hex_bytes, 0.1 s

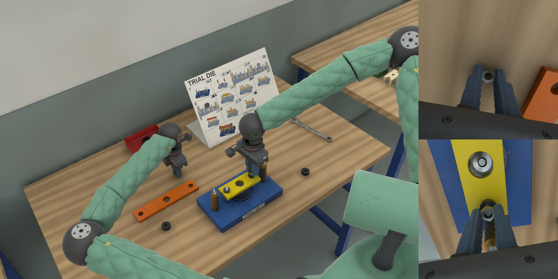R 84 1025 935, 0 100 0, -63 0 78, 16. L -202 1134 1039, 0 100 0, 58 0 -82, 16. Base. Camera 1147, -4 68 73, 100 7 0

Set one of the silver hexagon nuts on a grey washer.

800800800801801809C117FE80179A800800800FFF800800800
